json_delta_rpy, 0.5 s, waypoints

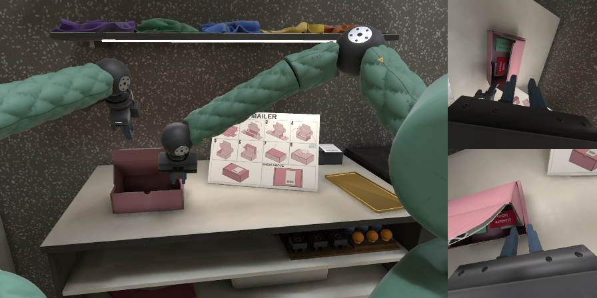R 818 85 108, 55 -14 -82, -30 -95 -4, 20. L 858 215 275, 55 -20 -81, 76 -27 59, 25. Base. Camera -30 325 505, 86 -41 -32, -43 -90 0

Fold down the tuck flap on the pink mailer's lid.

{"right": {"position": {"x": -23.0, "y": -36.4, "z": 31.2}, "rotation": {"roll": 0.5, "pitch": 0.0, "yaw": 16.8}}, "left": {"position": {"x": -0.8, "y": -0.3, "z": 0.6}}, "base": {"forward": 0.0, "left": -0.1, "turn_left": 0.0}}
